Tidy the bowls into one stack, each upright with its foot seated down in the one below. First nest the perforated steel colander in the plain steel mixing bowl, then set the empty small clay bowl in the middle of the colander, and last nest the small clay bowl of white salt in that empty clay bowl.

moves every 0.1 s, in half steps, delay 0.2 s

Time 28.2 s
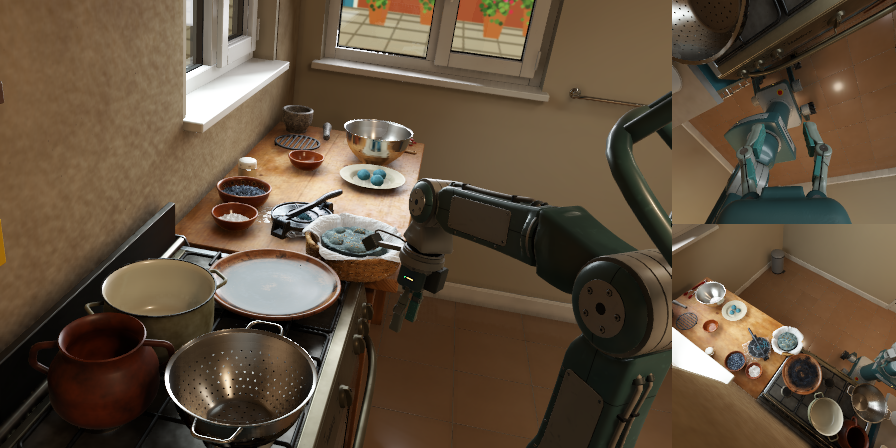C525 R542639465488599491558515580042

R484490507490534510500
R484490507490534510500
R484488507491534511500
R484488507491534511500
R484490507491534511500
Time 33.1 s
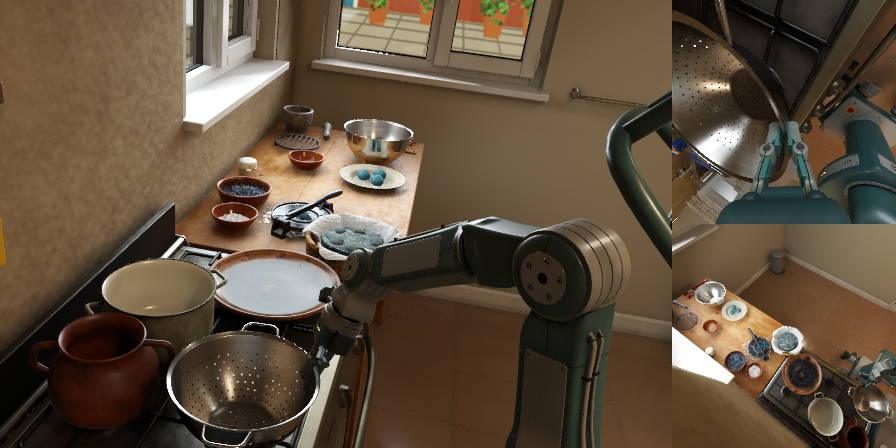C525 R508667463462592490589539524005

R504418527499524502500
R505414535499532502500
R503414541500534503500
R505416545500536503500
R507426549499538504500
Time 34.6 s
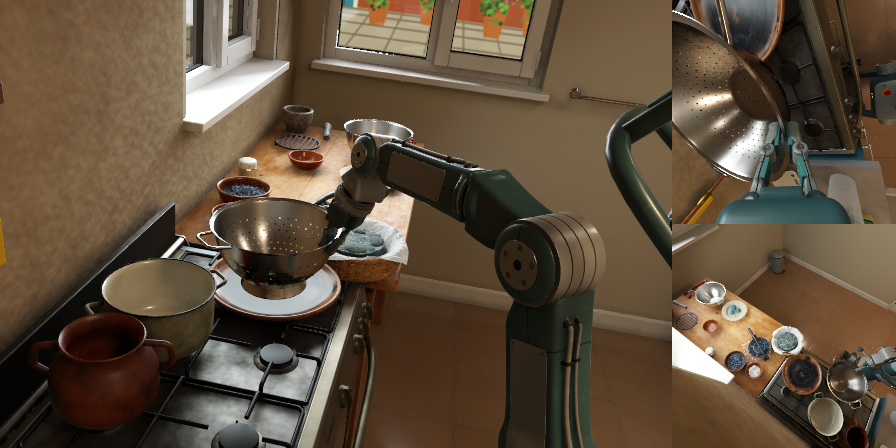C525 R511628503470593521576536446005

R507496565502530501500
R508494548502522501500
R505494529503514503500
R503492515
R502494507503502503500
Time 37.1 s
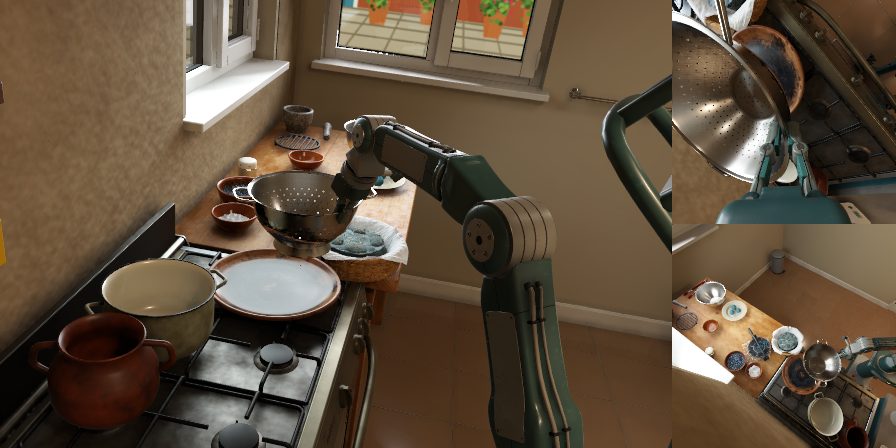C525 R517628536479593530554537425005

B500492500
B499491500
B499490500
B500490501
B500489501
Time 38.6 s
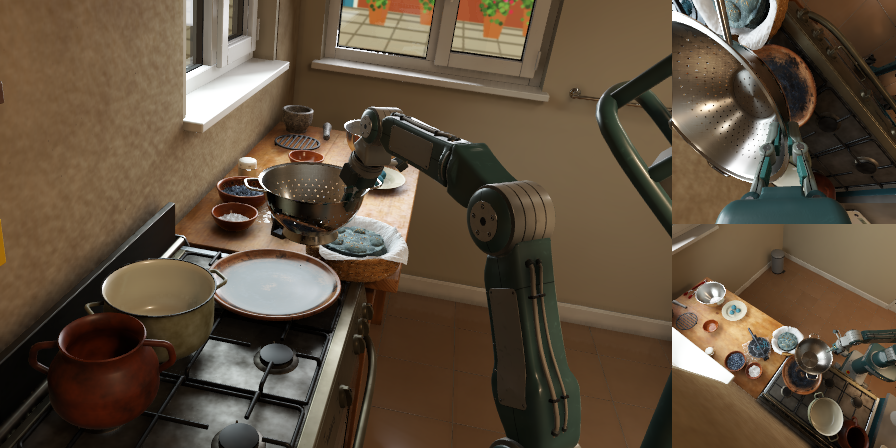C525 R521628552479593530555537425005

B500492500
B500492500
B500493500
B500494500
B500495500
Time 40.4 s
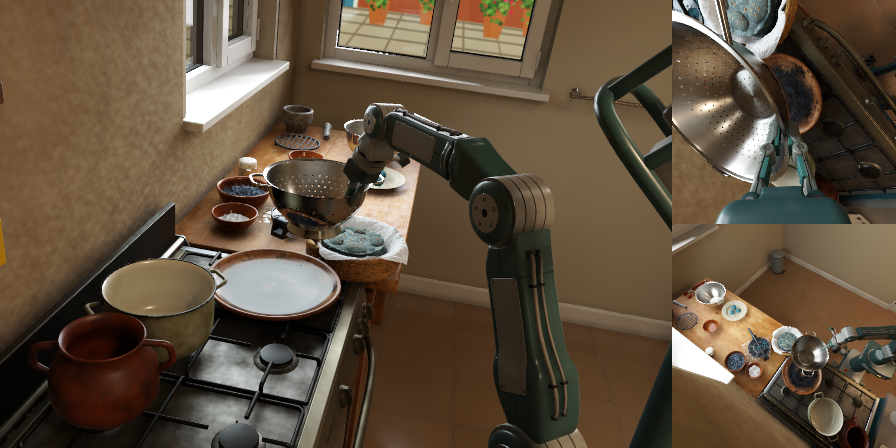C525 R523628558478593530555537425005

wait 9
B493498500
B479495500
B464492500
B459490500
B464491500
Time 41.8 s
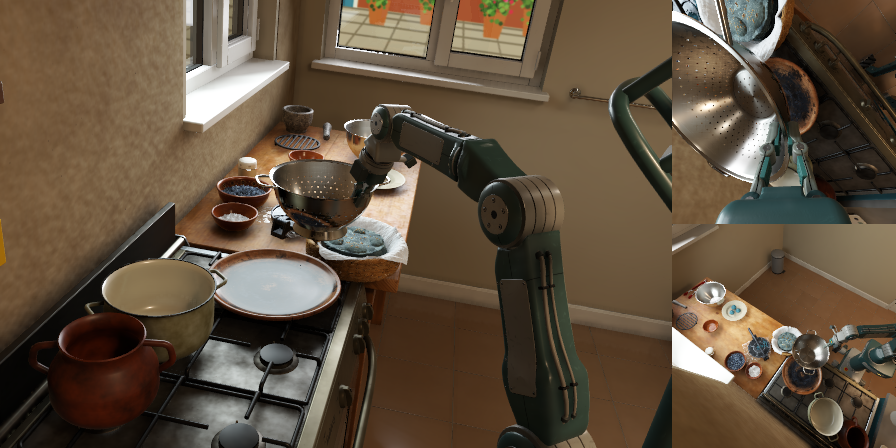C525 R528628558479593530555537425005

B479495500
B494498500
B502497500
B503492500
B501486501
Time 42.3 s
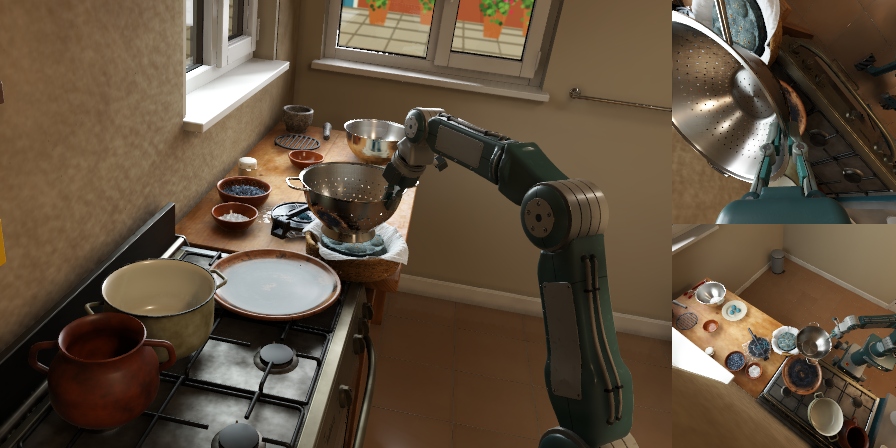C525 R542628559478593530555537425005

B500480501
B500475501
B500471501
B500468501
B500464502
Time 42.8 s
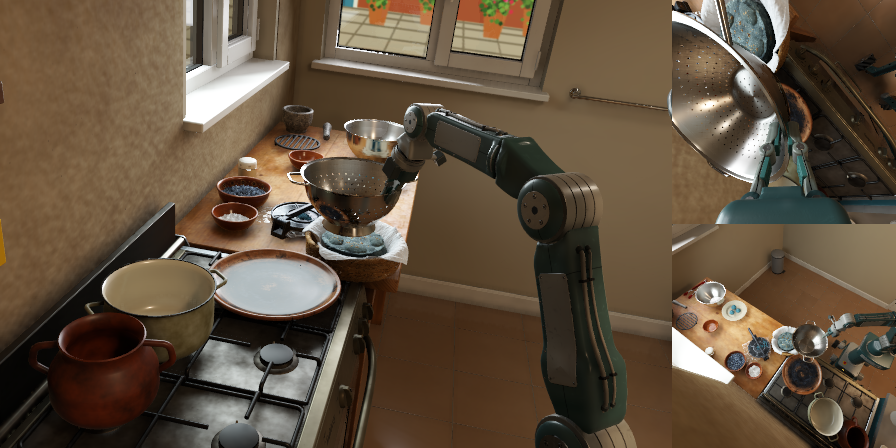C525 R543628567478593530555537425005

B501460502
B501455502
B501451502
B501448502
B502445502
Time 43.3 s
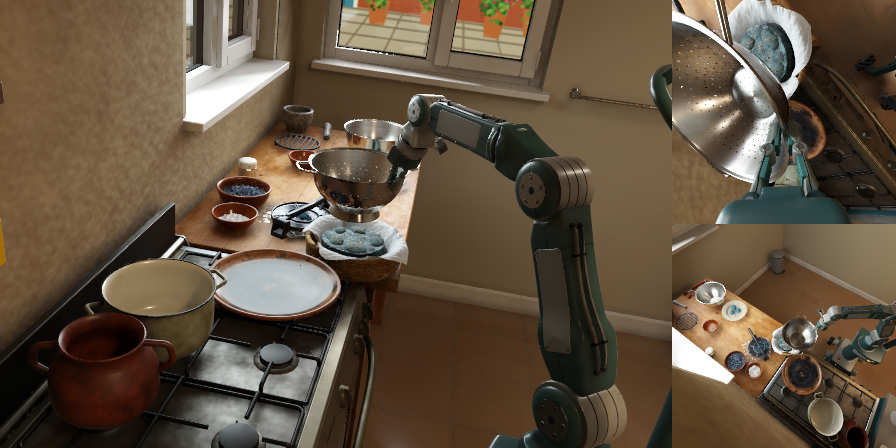C525 R547628588478593530556537426005

B502442502
B501439503
B501436503
B502434503
B502432503
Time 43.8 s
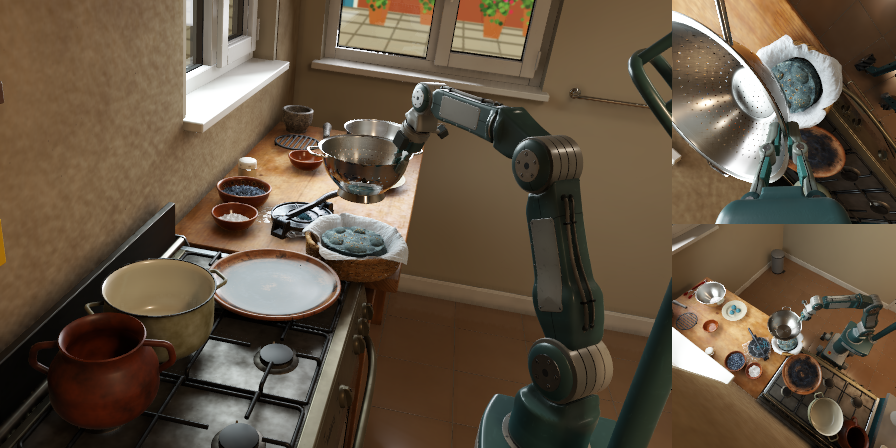C525 R552628615478593530556537426005

B502430503
B501428503
B502426503
B502426503
B502426503
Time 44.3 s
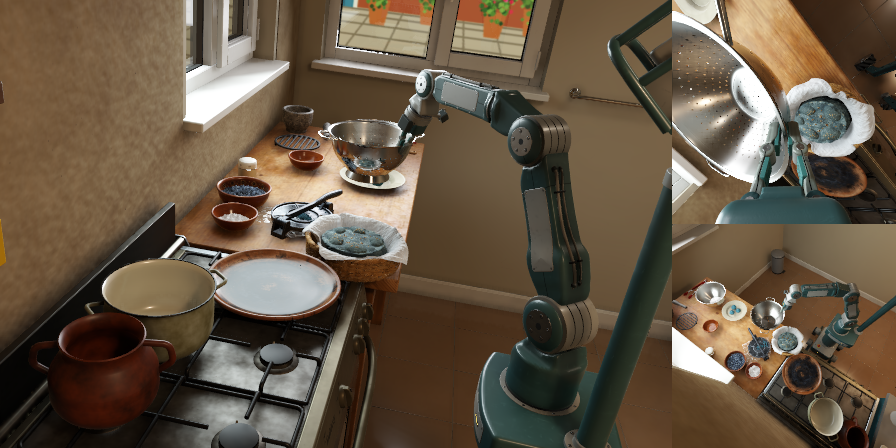C525 R558628655478593529557537427005

B501426503
B501425503
B502425503
B502426503
B502427503
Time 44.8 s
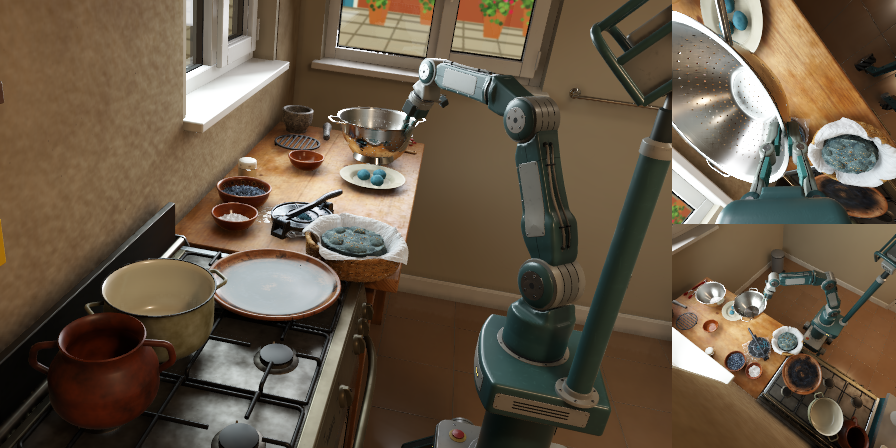C525 R565628694477593529558537427005

B502429503
B502430503
B501431503
R503494497 B501433503
B501436503
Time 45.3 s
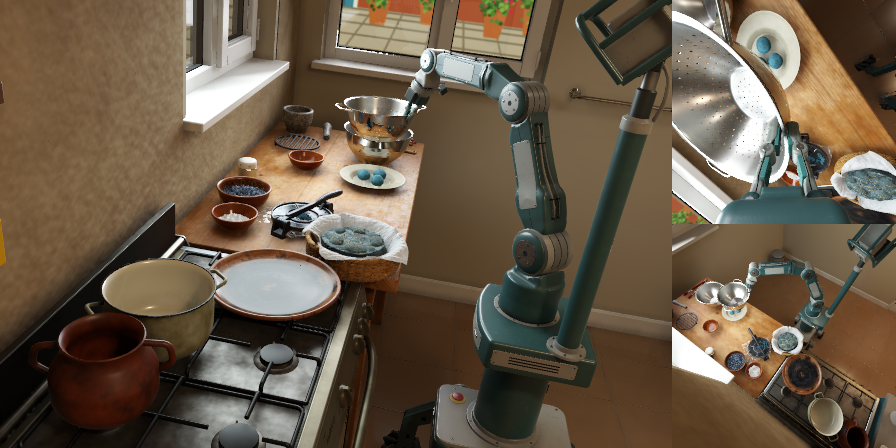C525 R570628732477593529559537428005

B502439503
B502442502
B501445502
B501448502
B501452502
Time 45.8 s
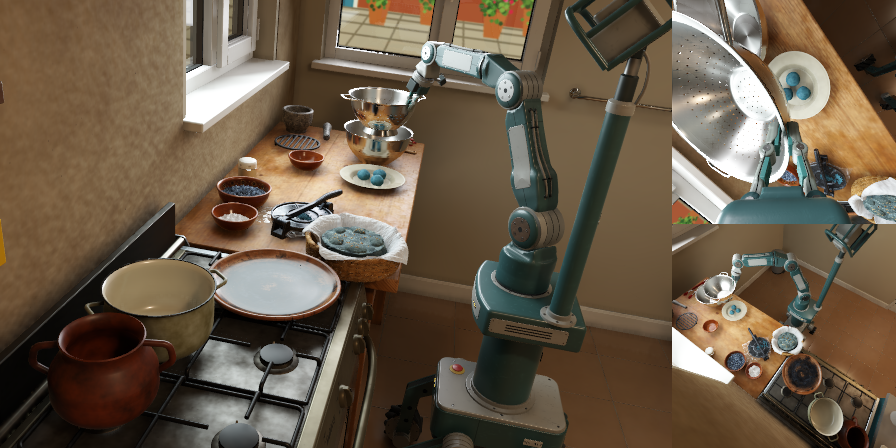C525 R575629765477593528559537428005

B501455502
B501459502
B501463502
B501468501
B500472501
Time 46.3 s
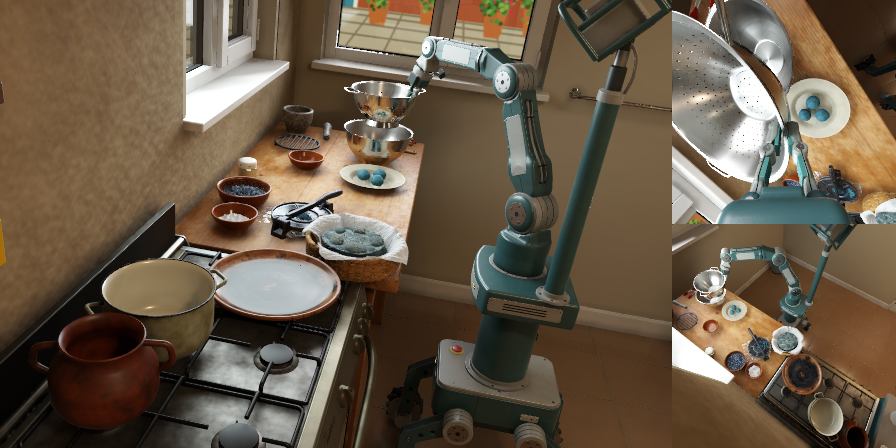C525 R578628789476593528560537429005

B500477501
B500481501
B501486501
B501490500
hold
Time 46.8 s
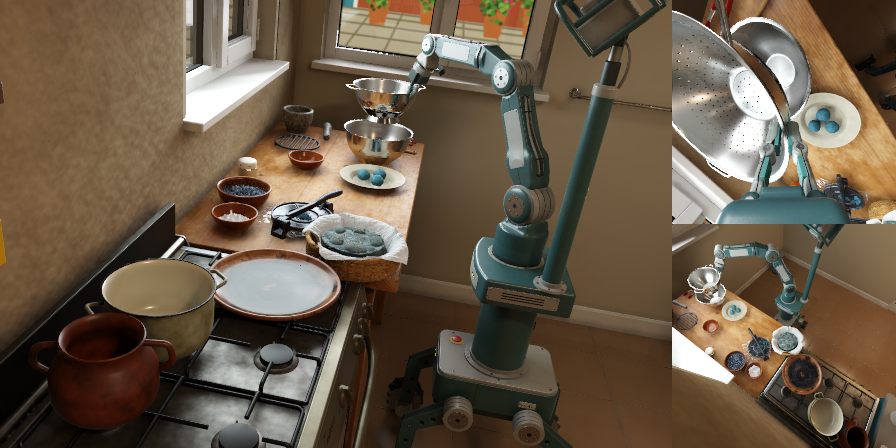C525 R579628802476593528560537429005

hold
hold
hold
hold
hold
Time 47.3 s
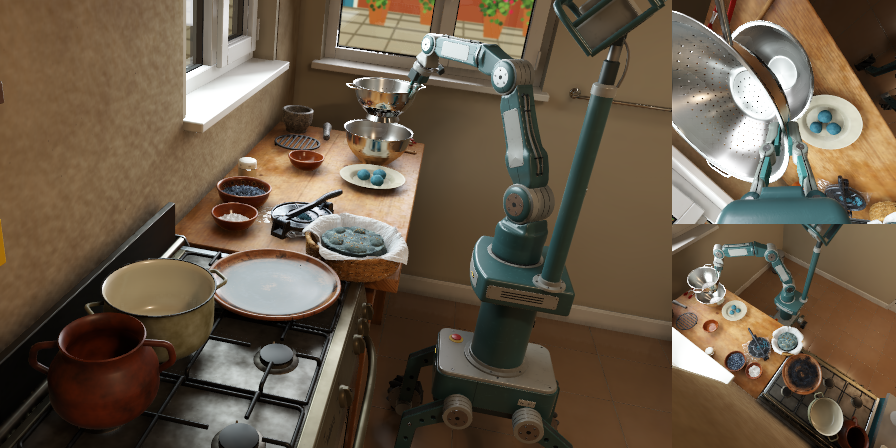C525 R579628803476593528560537429005

R500504503
R499514507
R497532513
R498550519503500503500
R496570517
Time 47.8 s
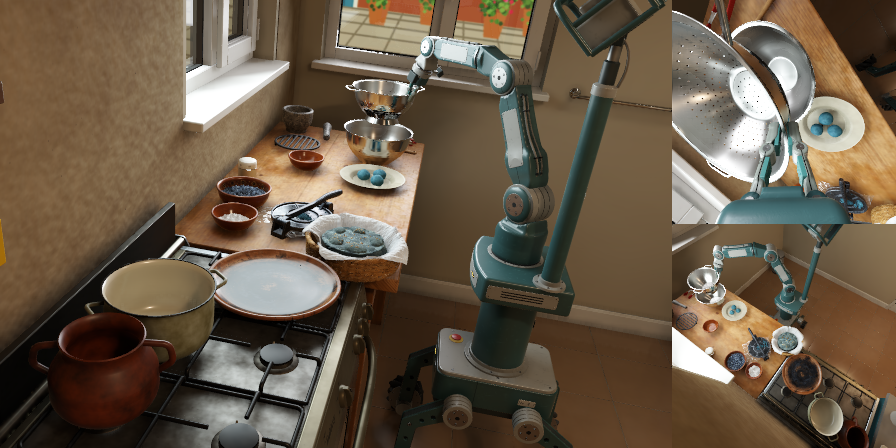C525 R579631804476593528560537429005

R497582513
R501584506
R503582500
R503566497
R503548497
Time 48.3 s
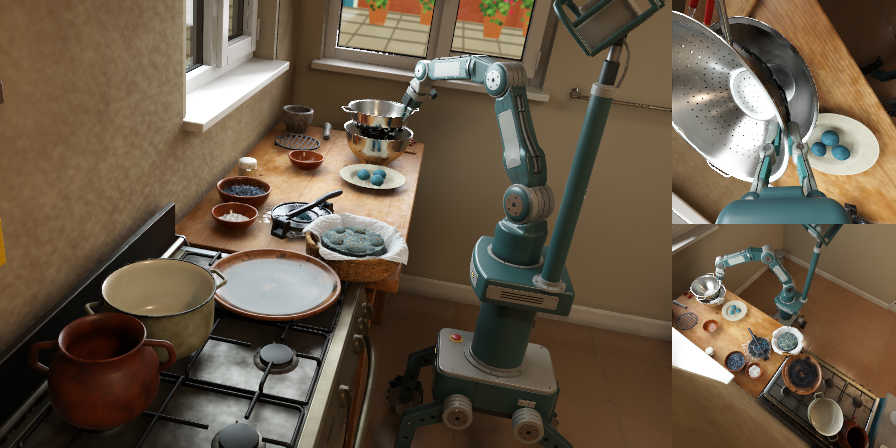C525 R578654809476593529560537429005

R503534497
R503524497
R503518497
R503514497
hold
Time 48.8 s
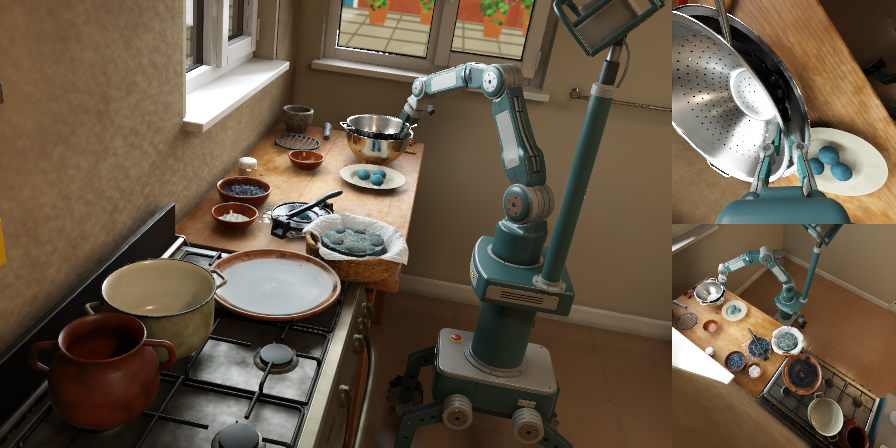C525 R578667809476593529560537429005

R501502498
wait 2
R497502503498500499514
R496498505
R499490502
R506478492
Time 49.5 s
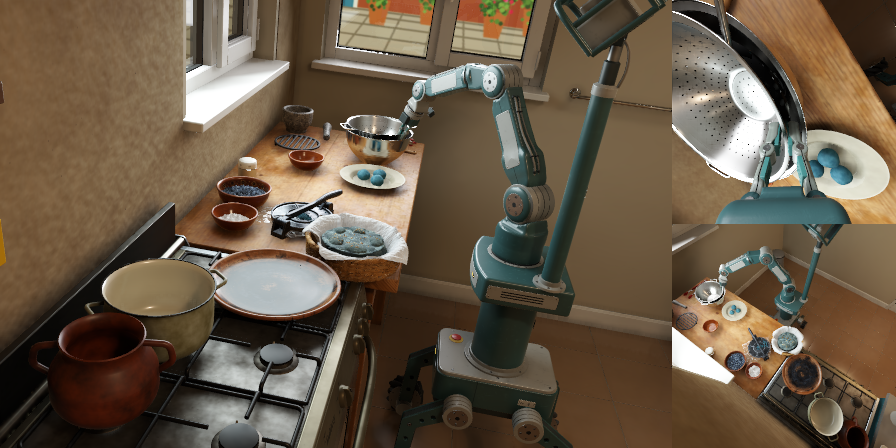C525 R578668809476592529560538430006

R513456484
R514442480
R506440477
R494448472500498500512
R465462464500492500500
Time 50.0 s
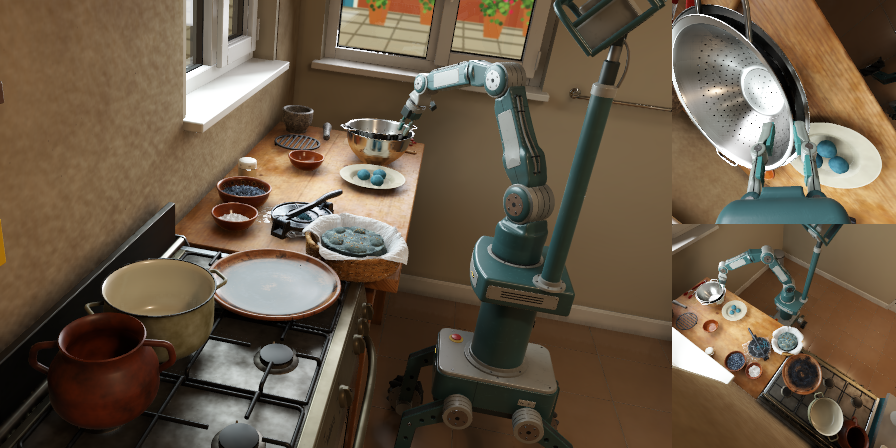C525 R579660807476593529560538430020

R436476456500488500500
R415490452500486500500
R409498450500486500500
R408500451500486500500
R408500451499484502500
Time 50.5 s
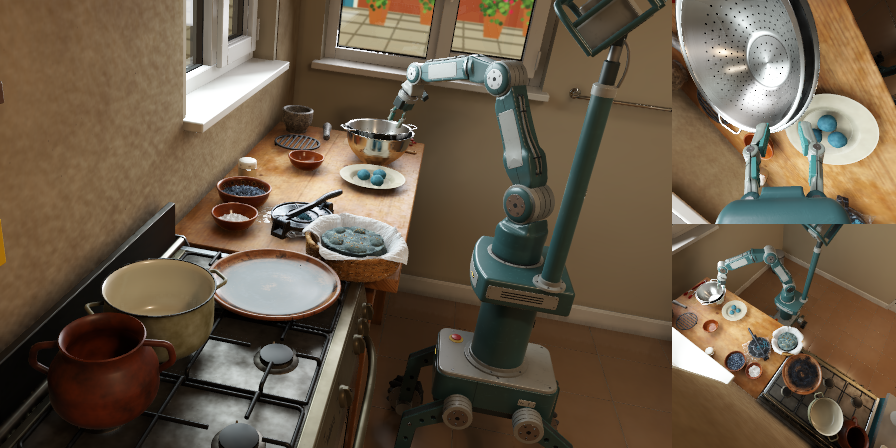C525 R567652797474593527566538435032

R408502451500484503500
R407504453502486501500
R407514456502488501500
R411528461499488502500
R417544469499492502500
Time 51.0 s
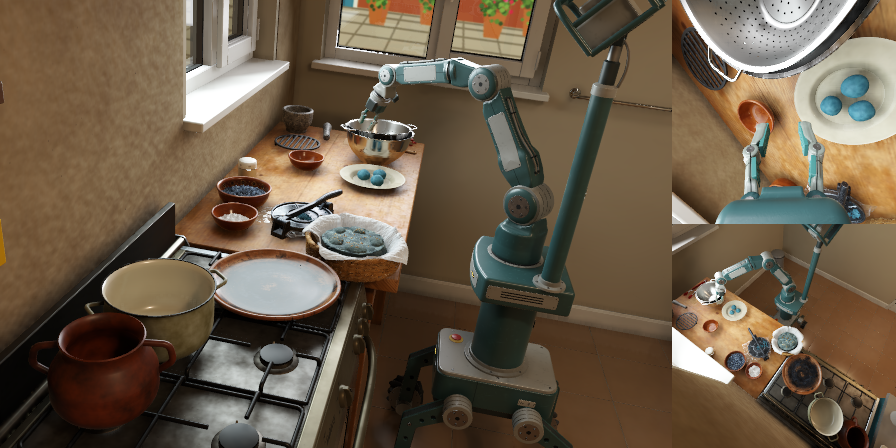C525 R541653785470592524574538444032

R425558478500494503500
R437562485
R451558491
R468542495500500500500
R480528496
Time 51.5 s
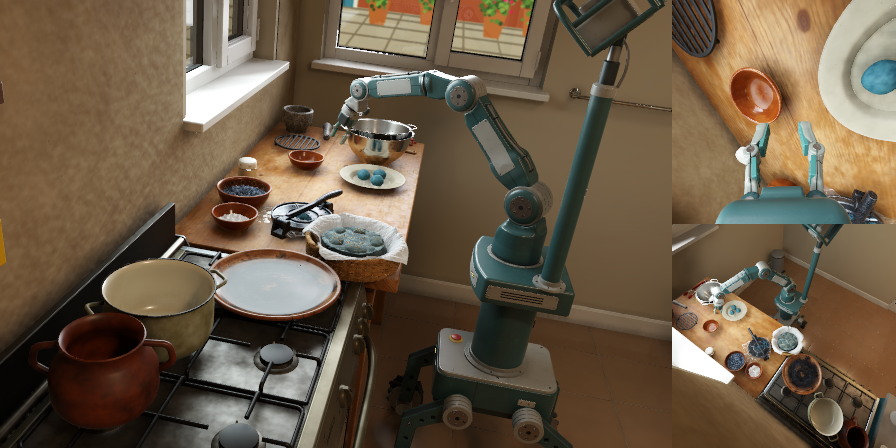C525 R519667777468592521577538449032

R488514498
R496506499
hold
R501498498
hold
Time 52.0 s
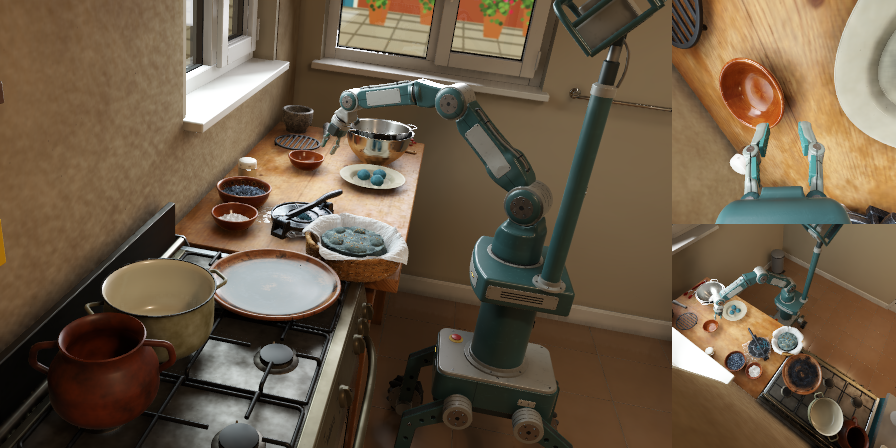C525 R513675777468592521577538449032

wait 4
R503496497
hold
hold
R503496500
hold
R502500501
R496510505
R492526509
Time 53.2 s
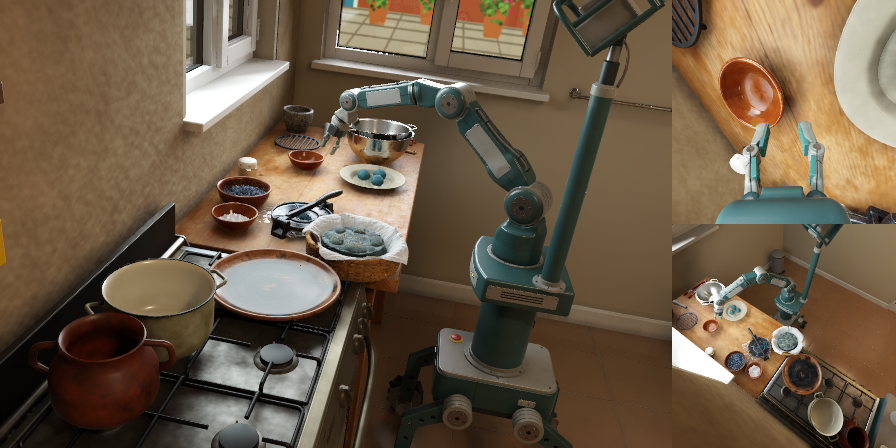C525 R513675777468592521577538449032

R487540516
R485546516
R484546513
R487538510
R492528507
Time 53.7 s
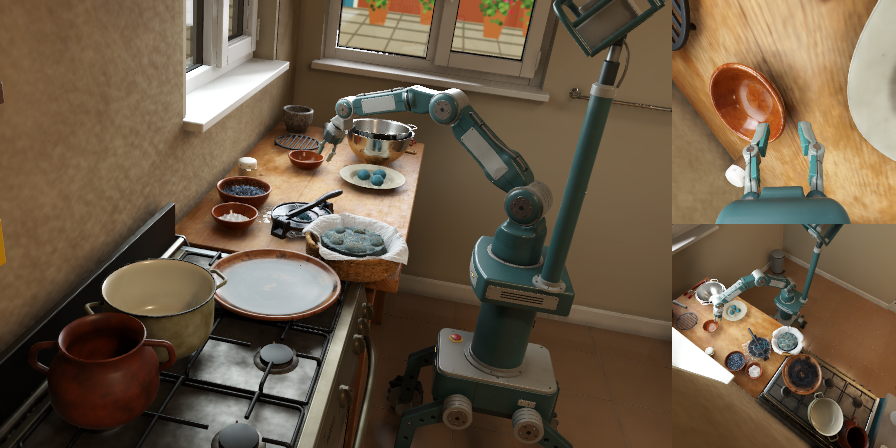C525 R510683780468592521577538449032

R497516503
R499504502
hold
hold
R503496497500500500468
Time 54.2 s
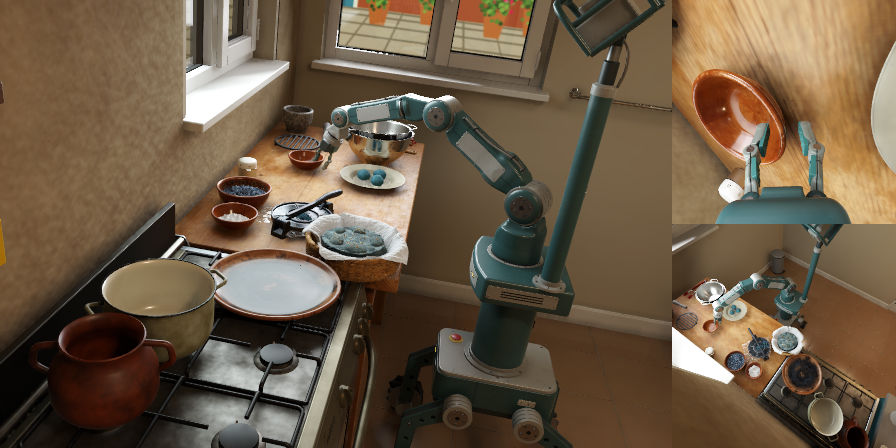C525 R507691782468592521577538449032

R501496498
hold
hold
hold
hold
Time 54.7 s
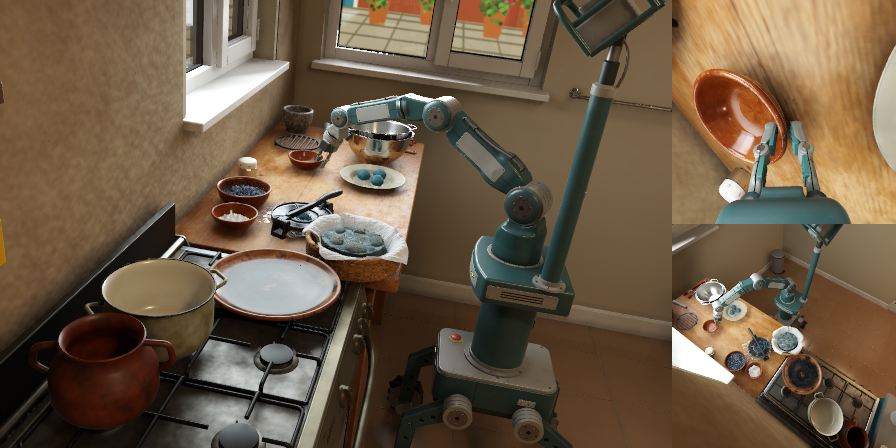C525 R507691782468592521577538449006

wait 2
R501486498
R503472500
R507448503500502500500
R513430506500504500500
R524412512500506500500
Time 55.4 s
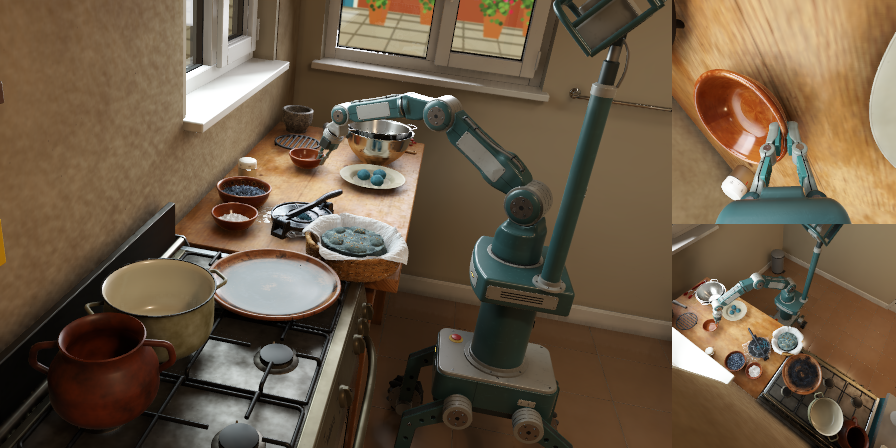C525 R507687782469593521577537449004

R535404518498510499500
R542400521497512497500
R547402525497512497500
R555410531497512497500
R565420534497512497500
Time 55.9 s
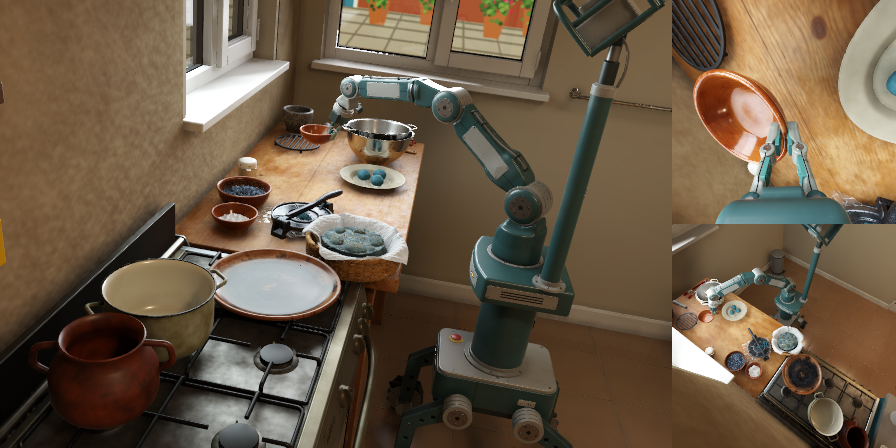C525 R514666786472594521574535443004

R577440542497514497500
R586454546497514495500
R592472549497514495500
R593484550497514497500
R595492551497514497500
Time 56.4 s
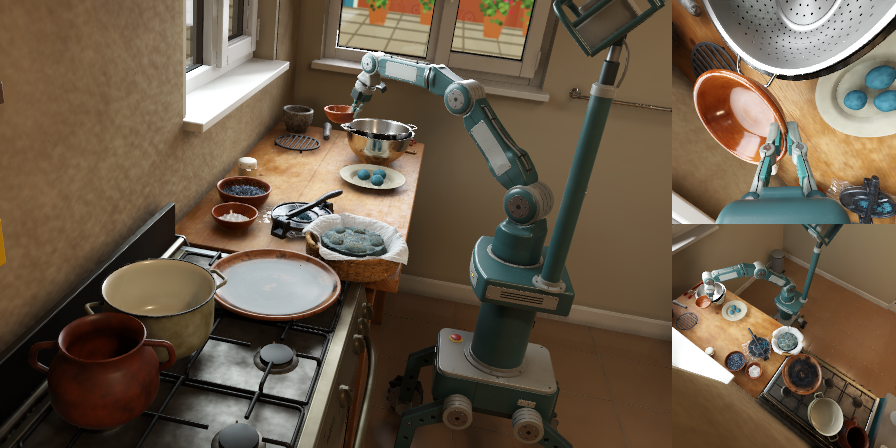C525 R535648797478595521567530432004

R592494551498512496500
R586496546498512496500
R575494540498510496500
R557494528497508497500
R537496517498506499500
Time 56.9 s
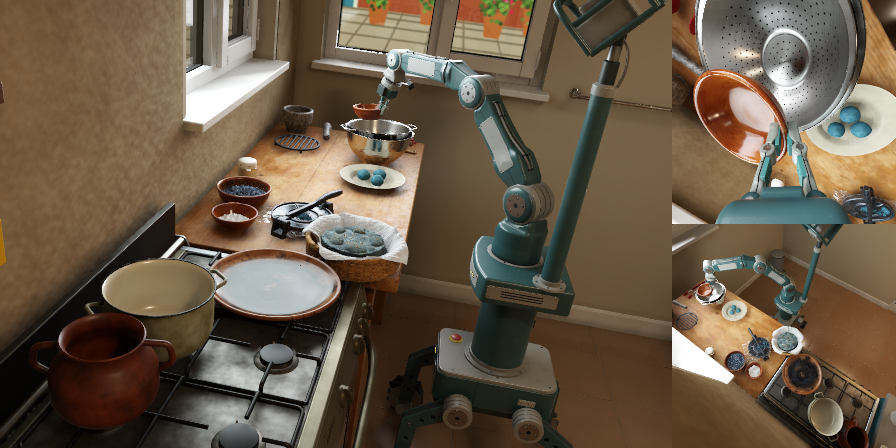C525 R559647811484597520559526424004

R521496509
R512496504
hold
R503494497
hold
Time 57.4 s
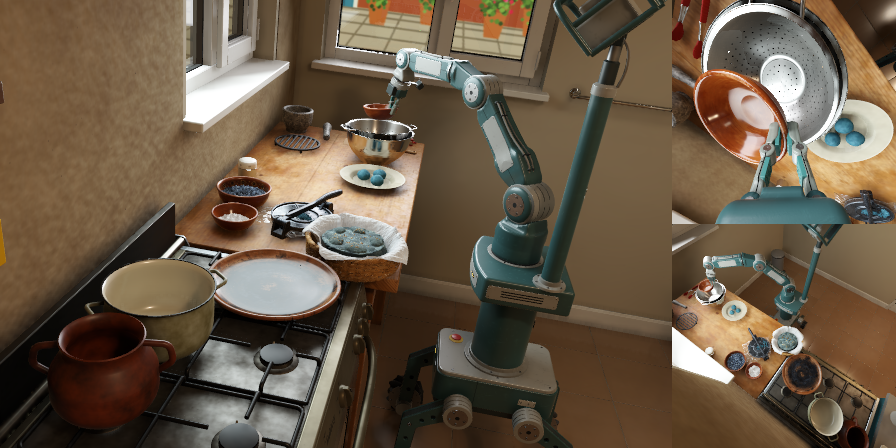C525 R567647816486597519557524421004

hold
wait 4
R501496496
hold
hold
hold
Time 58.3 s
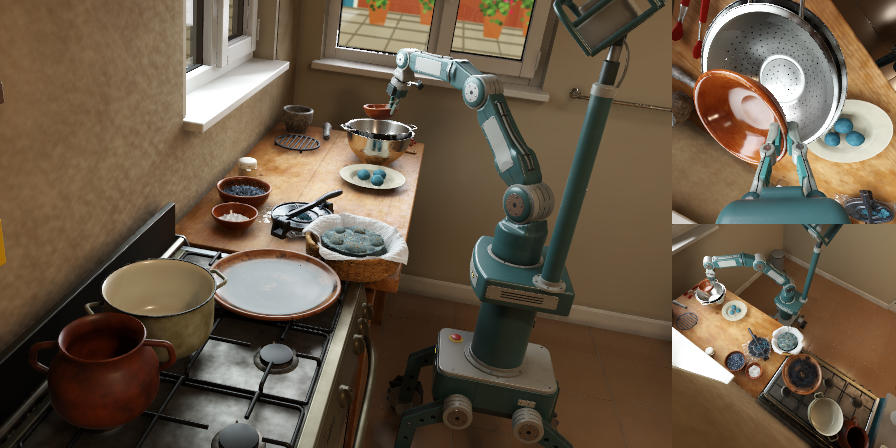C525 R567647815486597519557524421004

R503504500
R504518501
R506542502
R506562502
R506578502
R504584501
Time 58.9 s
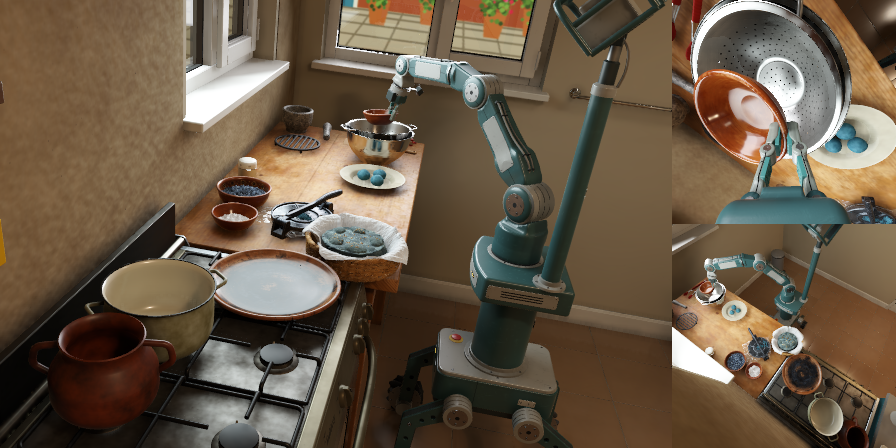C525 R567654816486597519557524421004

R504574498
R503558497
R503540497
R501530498
R501520498
